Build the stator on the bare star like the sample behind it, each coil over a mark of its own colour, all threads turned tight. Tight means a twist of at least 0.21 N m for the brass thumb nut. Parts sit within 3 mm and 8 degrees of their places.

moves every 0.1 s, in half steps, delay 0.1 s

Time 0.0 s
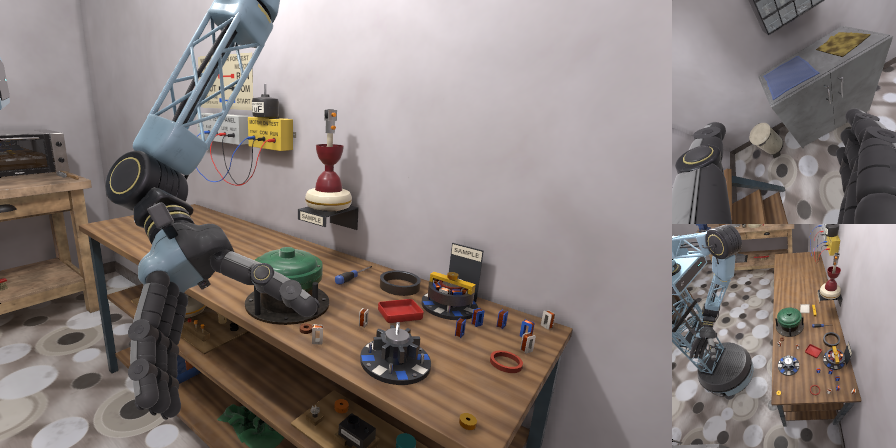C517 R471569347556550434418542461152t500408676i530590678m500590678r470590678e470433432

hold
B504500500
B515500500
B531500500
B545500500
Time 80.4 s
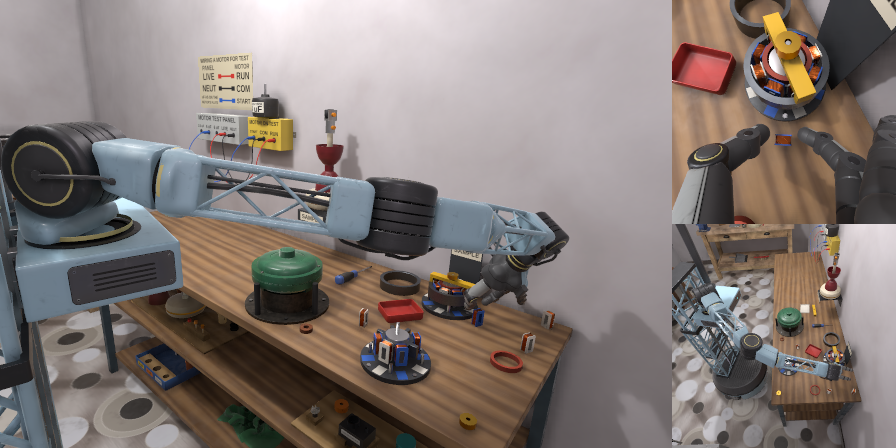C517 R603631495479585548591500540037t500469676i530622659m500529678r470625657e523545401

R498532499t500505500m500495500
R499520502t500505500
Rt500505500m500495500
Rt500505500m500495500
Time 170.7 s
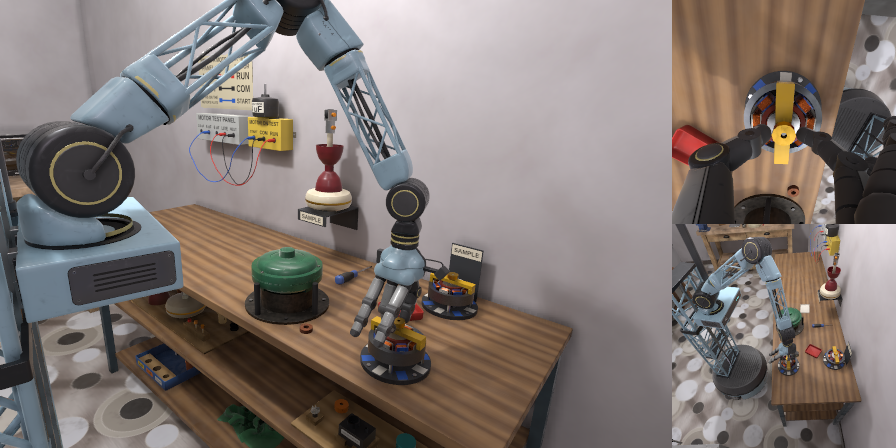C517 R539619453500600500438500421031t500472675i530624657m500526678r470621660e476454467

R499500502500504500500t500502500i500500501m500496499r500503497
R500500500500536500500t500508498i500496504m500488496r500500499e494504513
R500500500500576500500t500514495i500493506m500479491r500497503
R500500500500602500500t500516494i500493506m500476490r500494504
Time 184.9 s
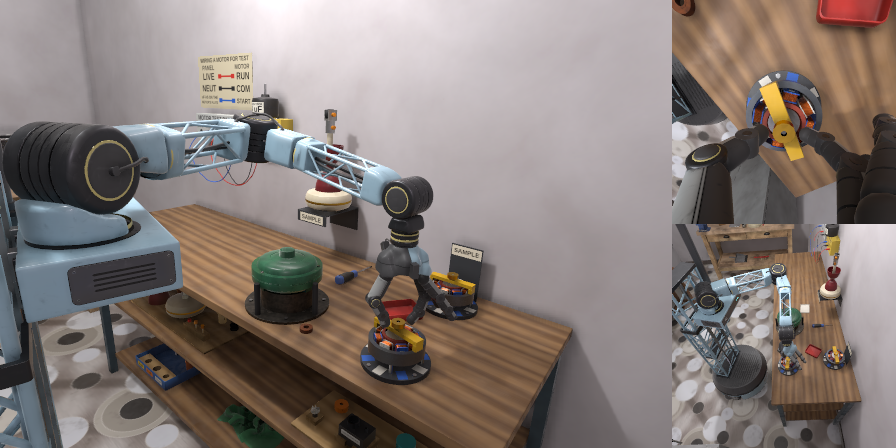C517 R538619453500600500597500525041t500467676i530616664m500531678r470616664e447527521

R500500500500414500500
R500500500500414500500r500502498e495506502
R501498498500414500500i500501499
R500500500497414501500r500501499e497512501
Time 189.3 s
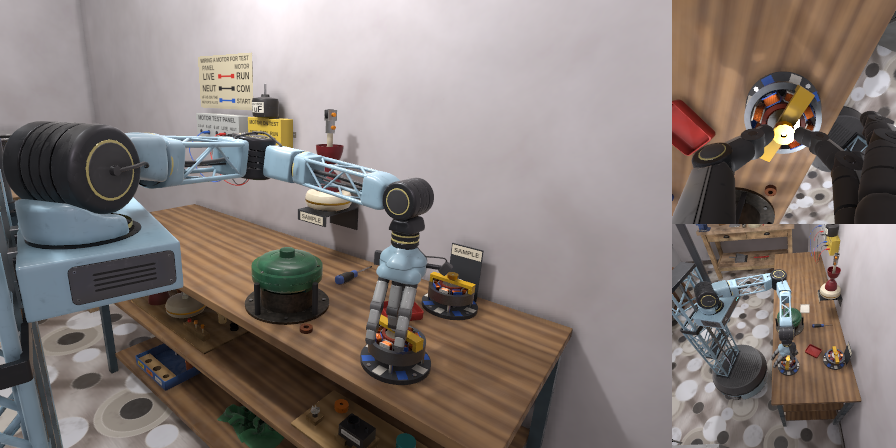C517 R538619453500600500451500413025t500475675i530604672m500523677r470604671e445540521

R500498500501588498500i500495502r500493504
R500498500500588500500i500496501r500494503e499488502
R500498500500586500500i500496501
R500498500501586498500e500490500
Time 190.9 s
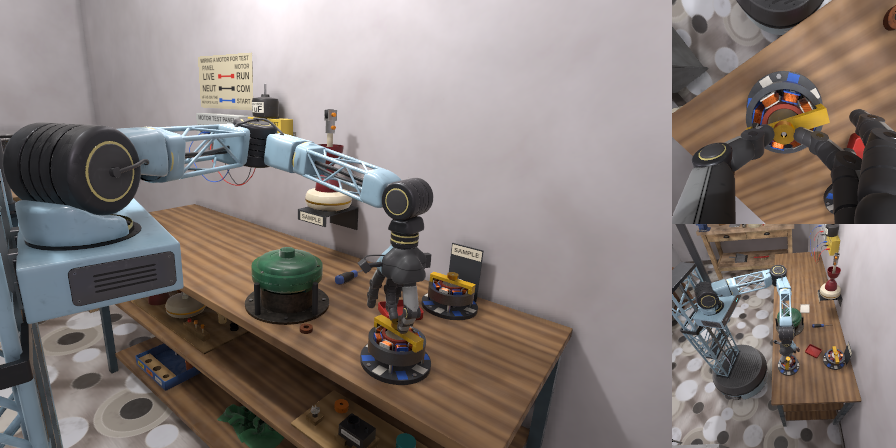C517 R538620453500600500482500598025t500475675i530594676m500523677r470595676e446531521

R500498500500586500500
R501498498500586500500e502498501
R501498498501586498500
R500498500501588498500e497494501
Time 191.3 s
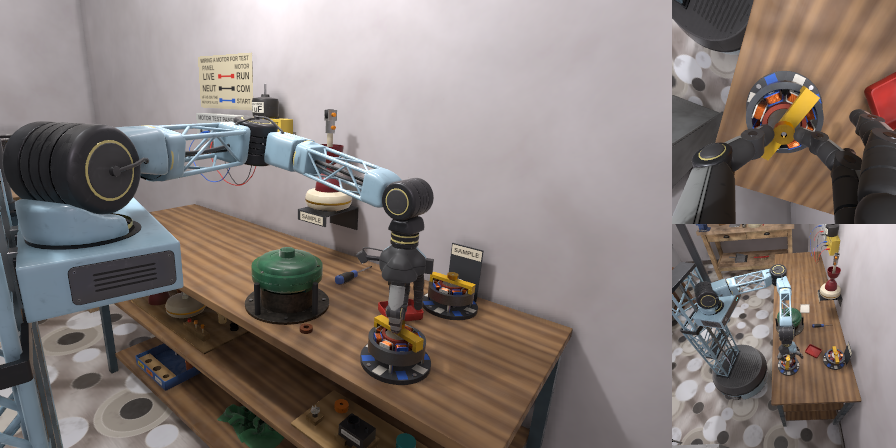C517 R538619453500600500542500591025t500475675i530594676m500523677r470595676e447530521

R500498500500588500500
R500498500500586500500e500496500
R500498500500586500500
R500498500501586498500e500494500
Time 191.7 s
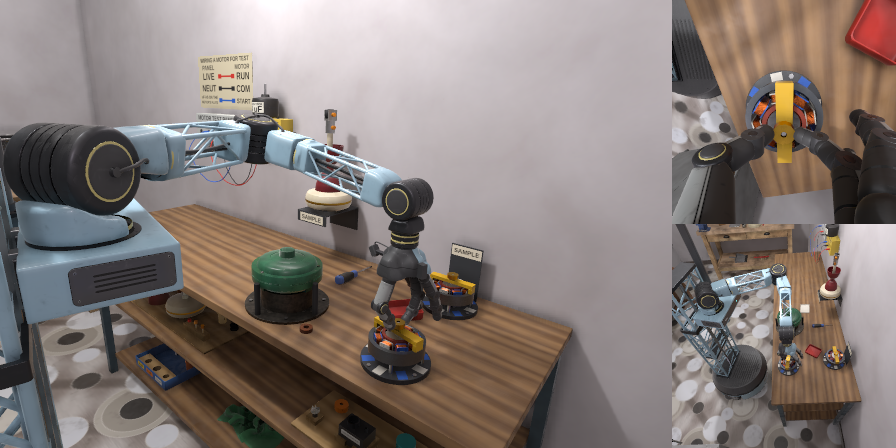C517 R538620453500600500586500550025t500475675i530594676m500523677r470595676e447528521

R501498498501586498500
R500498500501586498500e497496501
R500498500500584500500
R500498500500556500500
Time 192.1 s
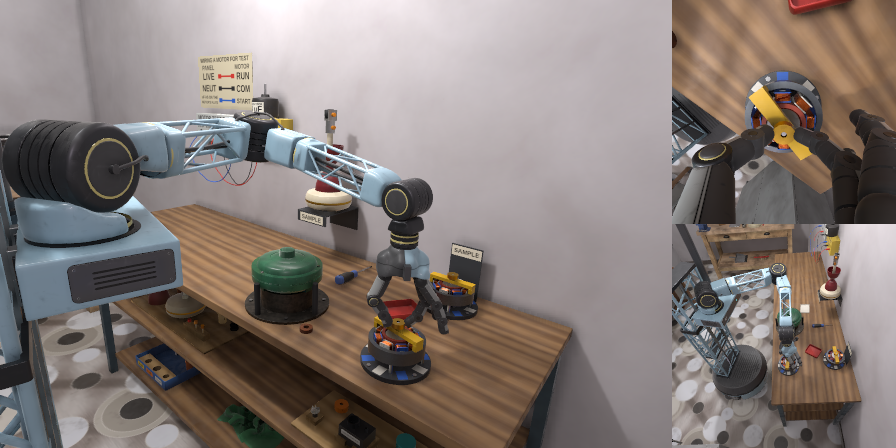C517 R538620453500600500600500499024t500475675i530594676m500523677r470595676e447527521

R500498500500524500500
Rt500514495m500478492r500499500
Rt500509498i500499501m500486496r500498500
Rt500506498m500490497r500499500
Rt500504499m500494498
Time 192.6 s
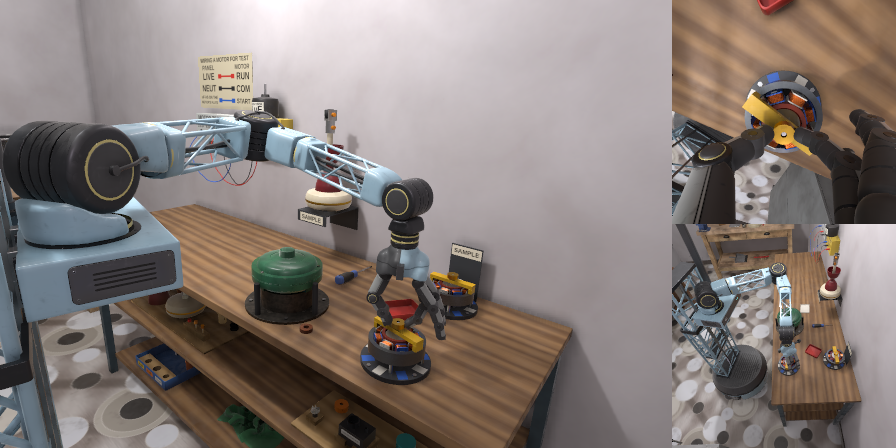C517 R538619453500600500597500474025t500474675i530594676m500523678r470593677e447526521

R499500497500502500500t500501500i500500499m500499500r500501500
R499500497500504500500t500500499m500500499
Rt500500499i500501499
R500500500500486500500t500499499m500500499e501508503
R500500500500452500500t500499500
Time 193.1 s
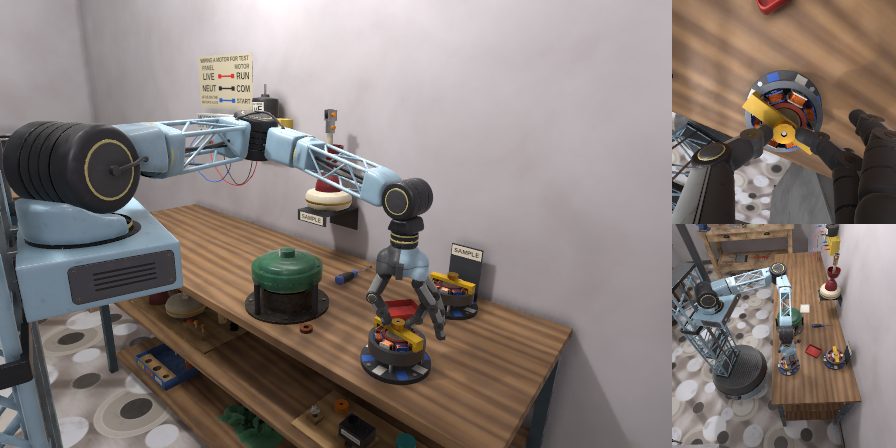C517 R538619453500600500596500472028t500473675i530593676m500525677r470594676e447526521

R500500500500424500500t500495500i500504499m500505500r500504498e497508501
R500498500499412502500t500494501i500513494m500506501r500516492
R500498500499412502500i500521488r500520489e500510500
R500496500499412502500i500516490r500518488
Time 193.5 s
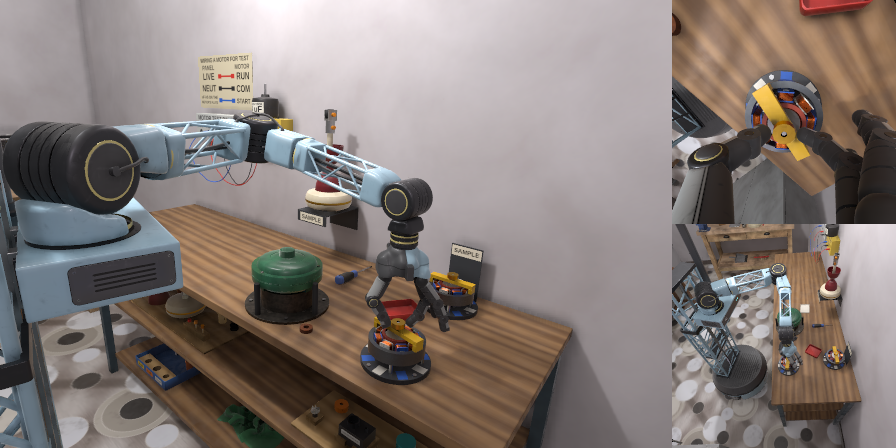C517 R538620453500600500599500517036t500469675i530599674m500529677r470600674e447528521

R500500500500412500500t500499500i500514491r500513490e497508501
R500498500500412500500i500509493r500510492
R500500500499412502500i500508494r500507494
R500498500499412502500e499508502
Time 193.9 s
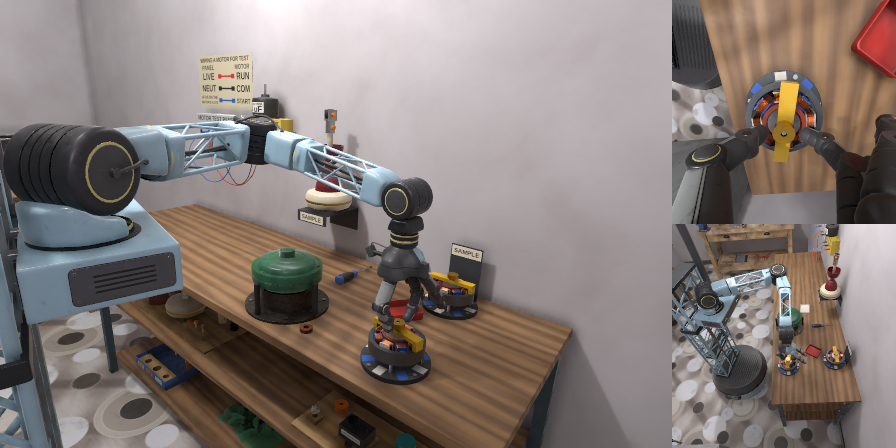C517 R538619453501600500570500571041t500467676i530620661m500531678r470620661e447529521

R500500500499412502500i500503497r500502498
R500500500500412500500e497510503
R501500498500412500500i500501499
R501500498500412500500i500505496e499508502
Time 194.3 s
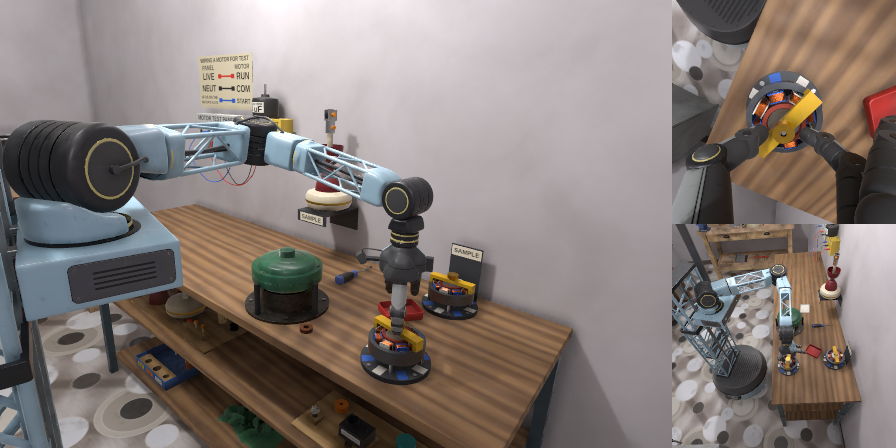C517 R538619453500600500515500599041t500467676i530621660m500531678r470624657e446530521

R500498500499412502500i500505496
R500500500497414501500i500502498
R500498500500414500500
R500500500500412500500i500501499r500501500
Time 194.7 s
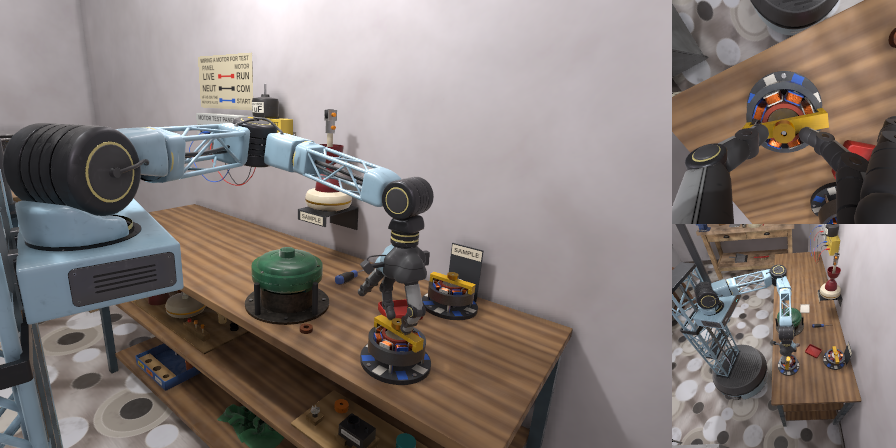C517 R538619453500600500455500589041t500467676i530624657m500531678r470624657e446530521

R500500500499412502500
R500500500497412501500
R500500500500412500500
R500500500500412500500
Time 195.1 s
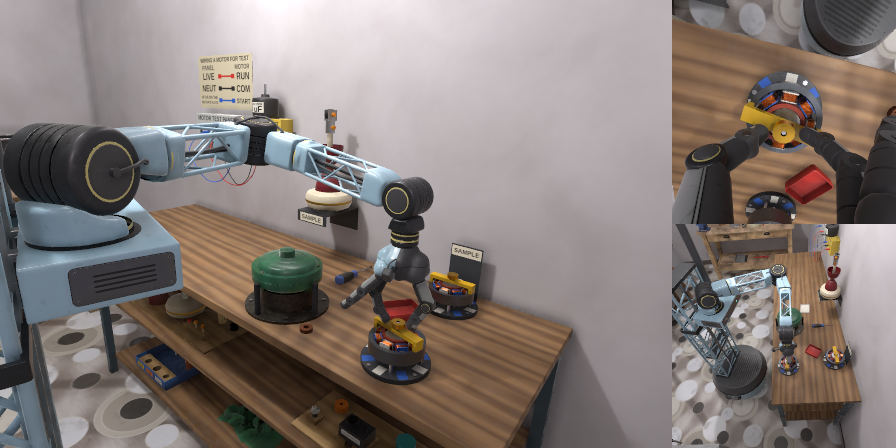C517 R538619453500600500411500546041t500467676i530623658m500531678r470625657e447529521

R501498498500412500500
R500498500499412502500
R500498500499414502500
R500500500500414500500
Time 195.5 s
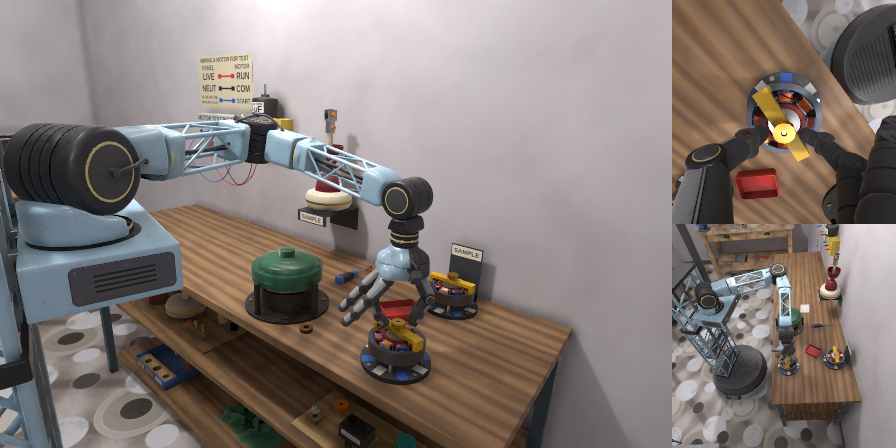C517 R538619453500600500401500486041t500467676i530623658m500531678r470625657e447528521

R500500500500412500500
R500500500500412500500
R500500500497412501500
R500500500498412499500
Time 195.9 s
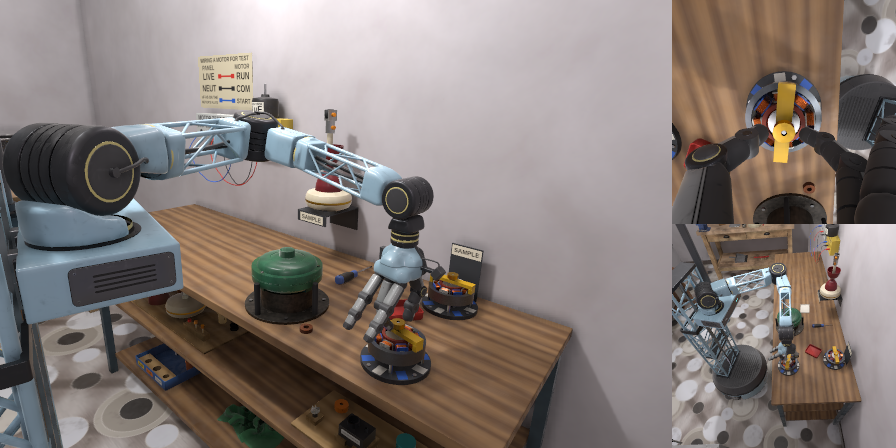C517 R538619453500600500428500431041t500467676i530623658m500531678r470625657e447526520

R500500500500412500500
R500500500500412500500
R500500500499412502500
R500500500499412502500
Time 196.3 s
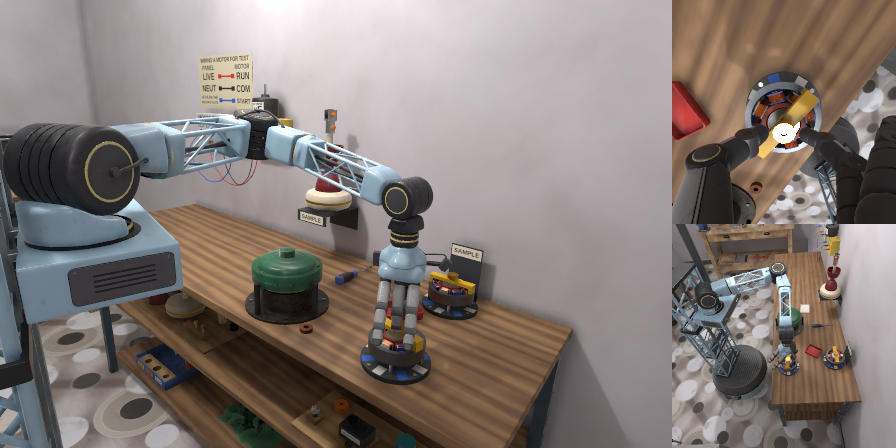C517 R538619453500600500474500403041t500467676i530623658m500531678r470625657e447525520

R500500500499414502500t500503500m500496500
R501502498500414500500t500505500m500495500
R500502500500418500500m500495500
R500500500500446500500t500504500m500495500
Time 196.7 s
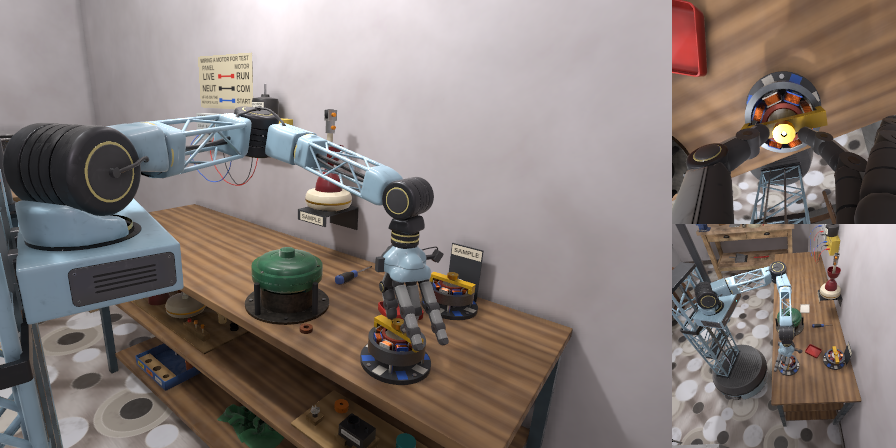C517 R538619453500600500542500409036t500469676i530623658m500528678r470625657e448524520

Rt500504500m500495500
Rt500504500m500499500
R500500500500506500500t500502499i500501499m500495498r500499501
R500500500500534500500t500508497i500498502m500485494r500496503
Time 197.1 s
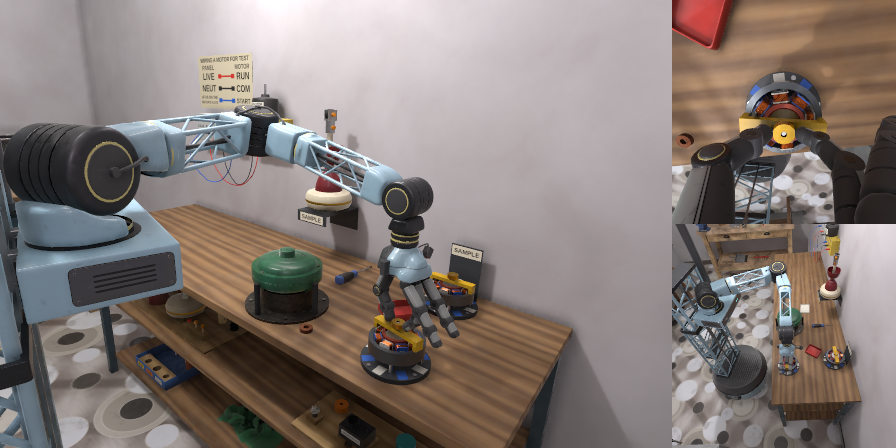C517 R538619453500600500563500422029t500473676i530623658m500525679r470625657e448523520

R501500498500566500500t500514495i500494505m500475490r500493506
R498500499500584500500t500515495i500491507m500474490r500493506
R498500499501588498500t500515495i500491507r500492506
R497500501501588498500t500516495i500492506r500492506
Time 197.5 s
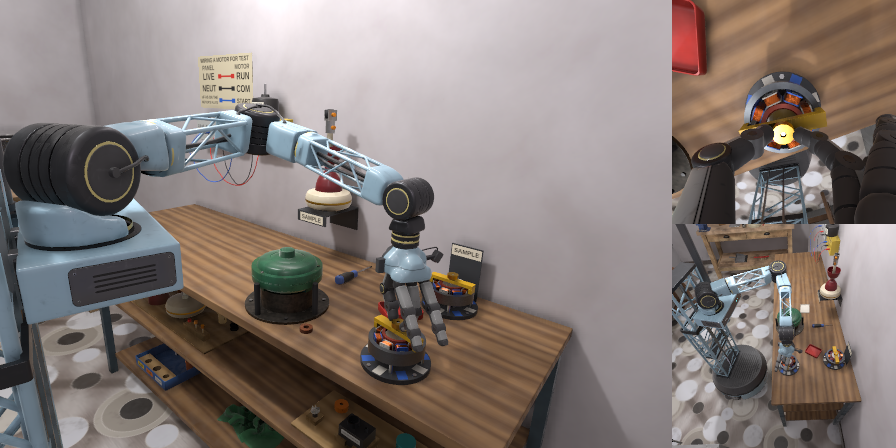C517 R539619453500600500537500407025t500474675i530619662m500522677r470620661e448522520

R499500502500588500500i500492505r500492506
R500500500500588500500i500494504m500475490r500492505
R500500500500588500500i500495503r500492505
R500500500501588498500i500494503
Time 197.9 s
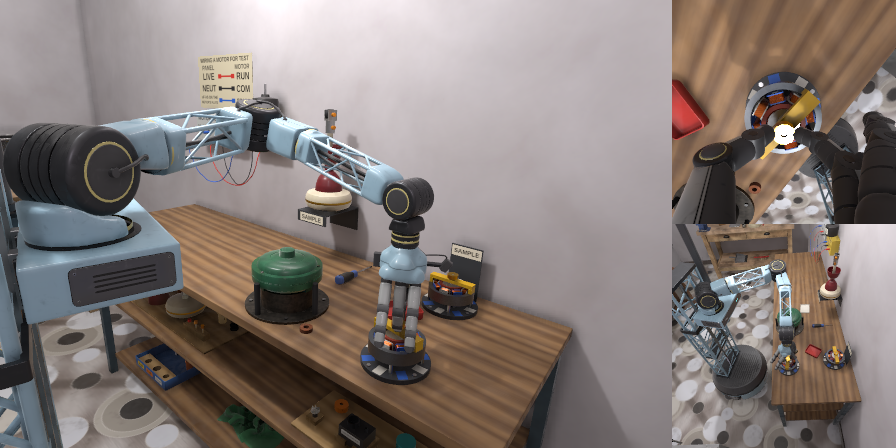C517 R538619453500600500468500405024t500475675i530607670m500523677r470609669e449519519

R499500502501588498500i500496502r500494503
R499500502500586500500i500496502
R499500502500586500500i500495502r500496502
R499500502500588500500r500496502
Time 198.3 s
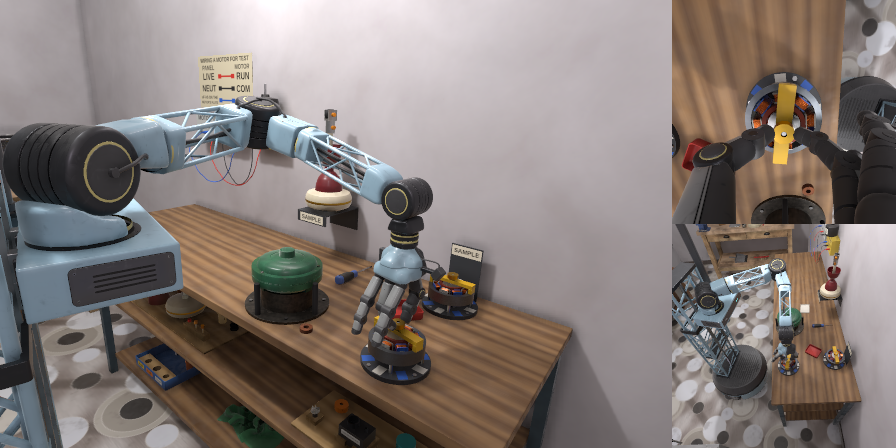C517 R538619453500600500419500441024t500475675i530602673m500523677r470601674e449517519

R499500502501588498500i500496502r500496502
R500502500501588498500i500496501e480610516
R499502502500588500500e475642517
R501502503500594500500r500498501
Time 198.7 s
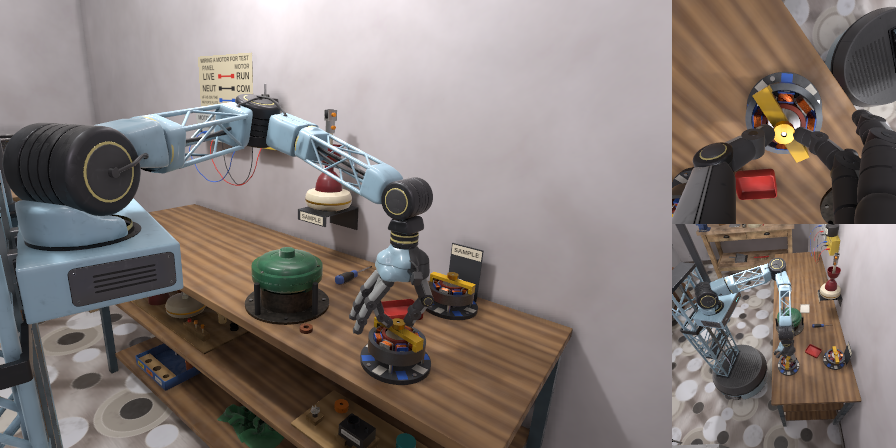C517 R538619452501600500400501496024t500476675i530596676m500523677r470597676e448520520

R501502503503598499500e492542504
R500502500503592499500
R502502501500588500500e505494498
R502502501500586500500
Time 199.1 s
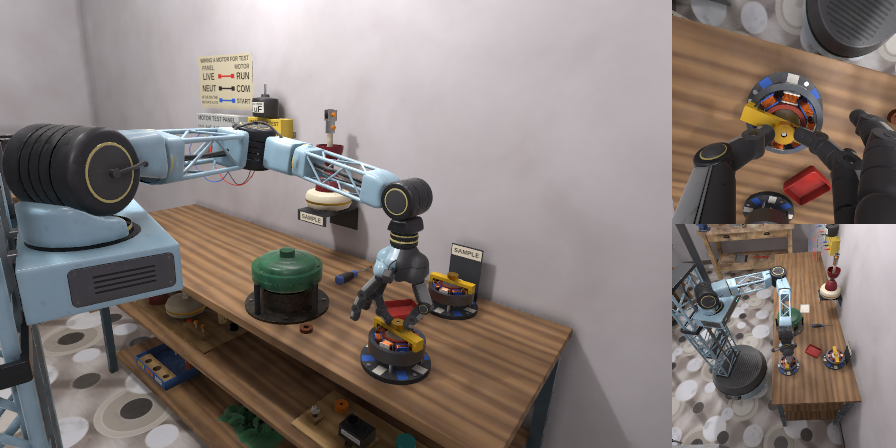C517 R538619453500600500414500551024t500476675i530594676m500523677r470596676e446533521

R502502501501586498500e500494500
R502502501501588498500
R502502501501588498500e503494499
R502502501503588499500e502494501
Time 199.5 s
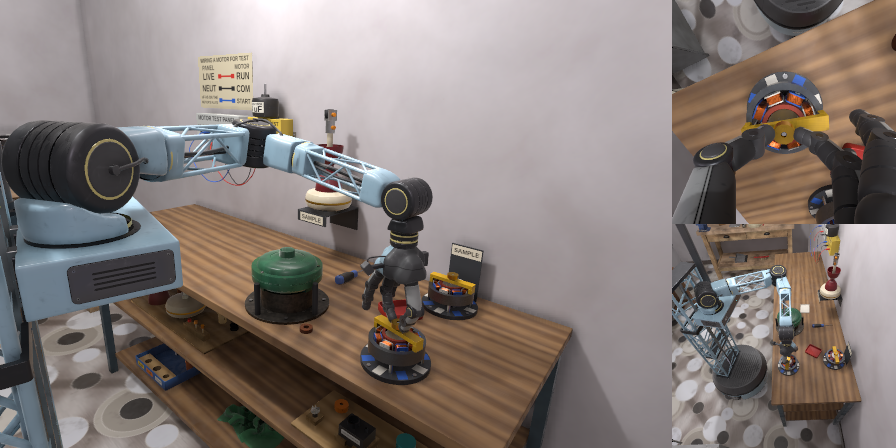C517 R538619453500600499467501594024t500476675i530594676m500523677r470595676e446531521

R502502501501588498500
R503502499500588500500e502498501
R503502499500586500500
R503502499501586498500
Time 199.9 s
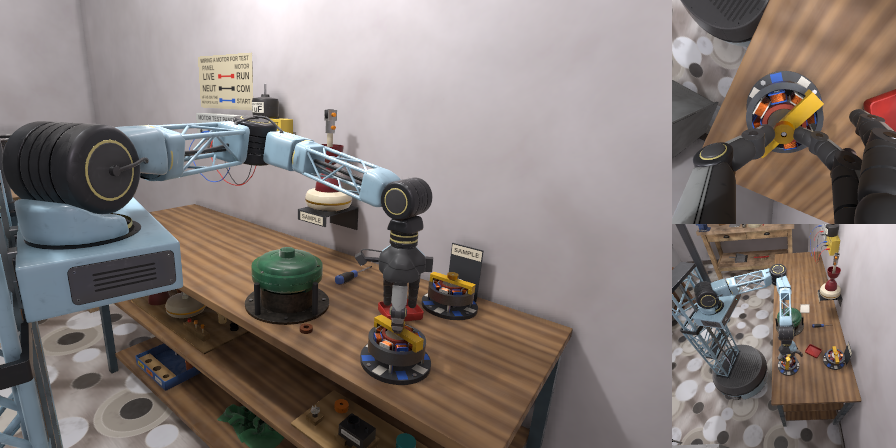C517 R538619453500600500528500596024t500476675i530594676m500523677r470595676e446529521

R501502498501588498500e503492499
R501502498501588498500e500498500
R501502498503588499500
R501502498501588498500e500496500
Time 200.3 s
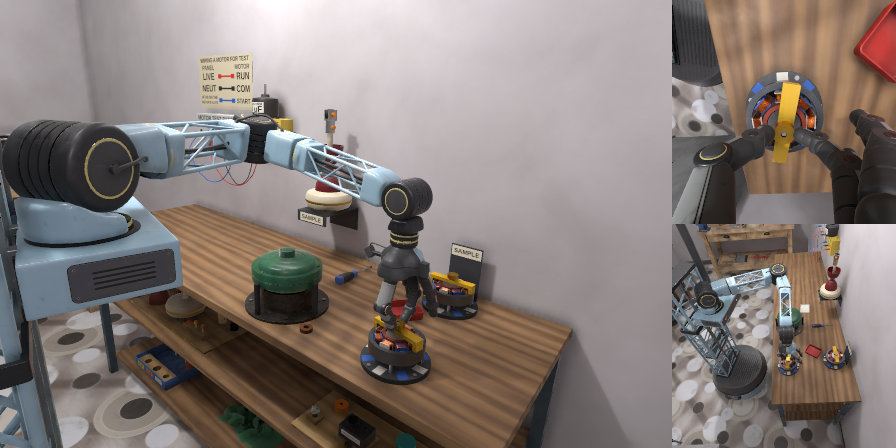C517 R538619453500600500573500568024t500476675i530594676m500523677r470595676e447528521

R501502498500588500500
R501502498500586500500e503500499
R501502498501586498500
R499502497501566498500
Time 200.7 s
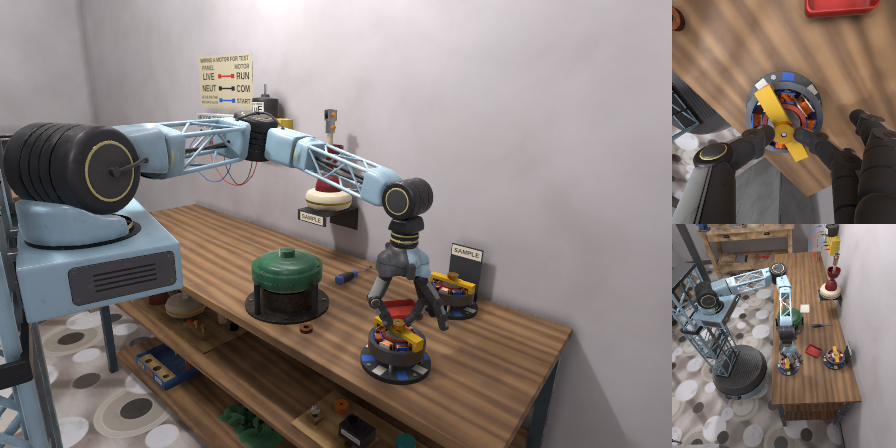C517 R538619453500600500600500506024t500476675i530594676m500523677r470595676e447526521

R499502497501534498500
hold
R499502497500500500500
hold
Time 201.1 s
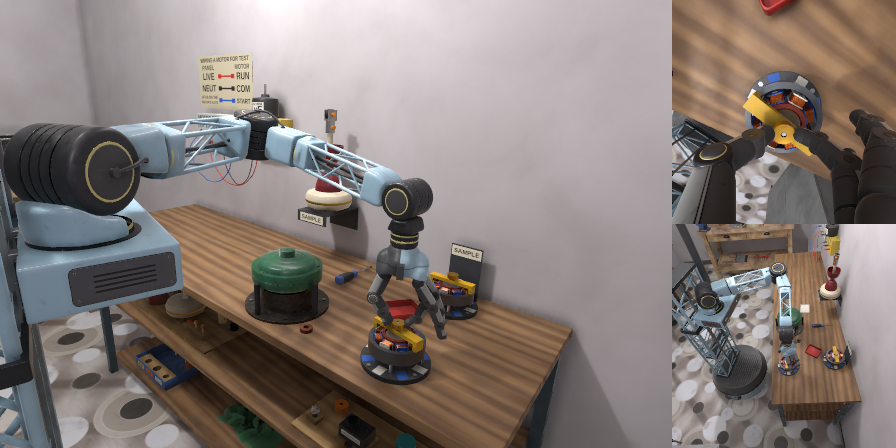C517 R538619453500600500597500475024t500476675i530594676m500523677r470595676e447525520

Rt500510496m500482494
R499500497500500500500t500503499m500495499
R499500497500502500500t500499500m500501500e500508500
hold
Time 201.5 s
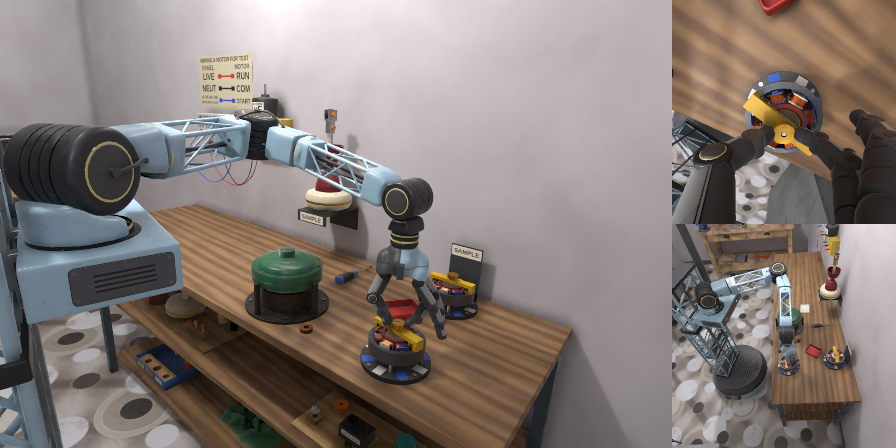C517 R538619453500600500597500475025t500475675i530594676m500524678r470595676e447525520

R501498498t500499500
R500484500500496500500t500499500m500500499
R497474503500486500500t500496500i500504498m500503500r500504498
R493478508500468500500t500496500i500506498m500504500r500505497
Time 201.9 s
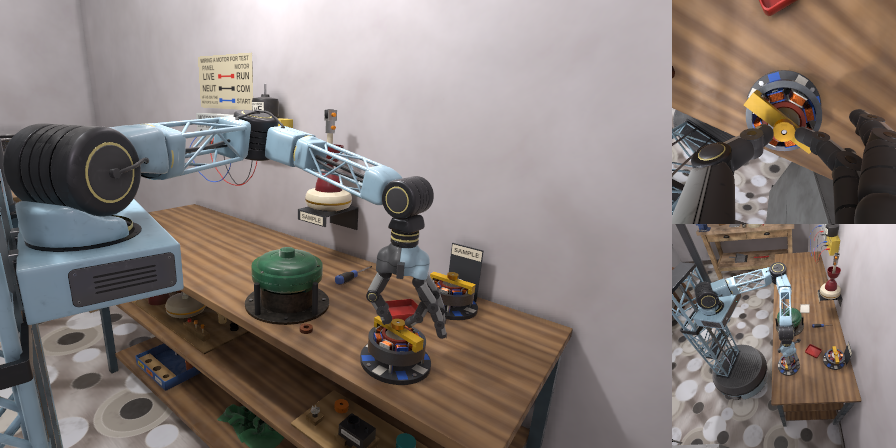C517 R538618453500600500597500476028t500473675i530594676m500525677r470596676e447526520

R489490513500454500500t500496500i500517491r500516491e485498506
R488498515500446500500i500519489r500516490e483504507
R488500517498444499500i500519487m500501500r500517488e475504511
R485500518499444502500i500513490r500514490e475500511
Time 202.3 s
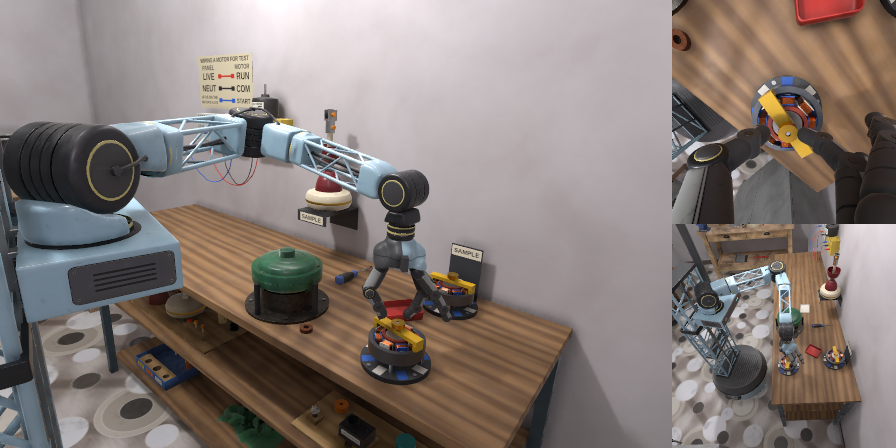C517 R536616455500600500600500508036t500469675i530612666m500529678r470611667e444524522

R484500522499444502500i500509493r500510492e478500507
R481504523499444502500r500506495e477502507
R481502525500448500500e471500509
R482504521500458500500e474500508
